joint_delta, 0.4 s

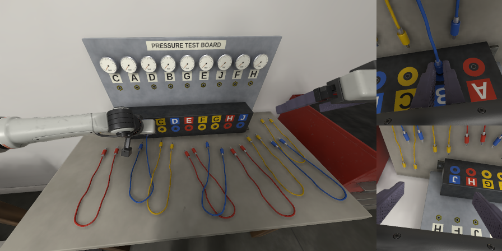R joints 83 89 -52 130 -96 85 -139, 438 -368 275, 64 0 -76, 0 100 0, 128. L joints 89 40 -101 109 -133 70 -99, 580 157 69, 62 1 -78, -1 100 1, 14. Torso joints 359. Base. Head -4 42. Camera 150 -6 486, 74 -5 -67, -7 -100 0

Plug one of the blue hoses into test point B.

R498494498494496501499500 L495488501458490473484486 B500500500 E500500
